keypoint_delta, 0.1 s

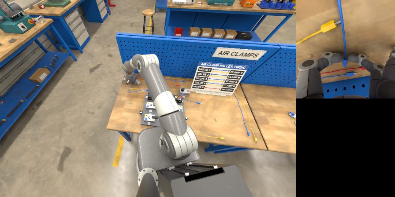R -160 890 747, 5 98 20, -89 -5 44, 13, tips 0 -21 158, 30 125 157, 0 16 160, -30 125 157. Base. Camera 895, 0 85 52, 100 0 0

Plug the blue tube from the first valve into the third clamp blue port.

R499502500493500503506501497t500503500i500500500m500495500r500500500 B500500500
